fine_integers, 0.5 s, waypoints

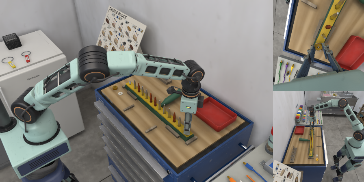R 533 -335 78, 0 0 -100, 78 62 0, 31. Base. Camera -55 -866 905, 43 65 -63, 81 -58 -6
53293,-33458,7762,13628,28260,-17,3077,0,0,0

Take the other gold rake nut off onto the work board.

53253,-33407,7731,19419,24650,-23,3402,-3,16,1
